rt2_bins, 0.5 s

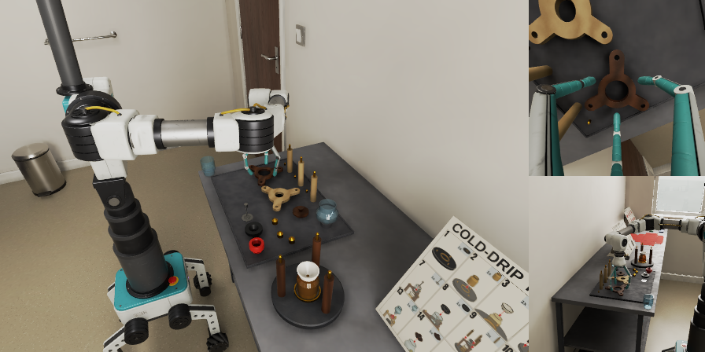R 547 15 805, 0 0 -100, -51 86 0, 93, tips 0 -53 199, 46 26 199, -46 26 200. Base. Camera 230 -982 1497, 25 78 -57, 94 -34 -5

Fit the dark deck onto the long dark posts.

0 128 128 122 128 128 128 119 128 128 128 128 128 128 128 128 128 128 128 128
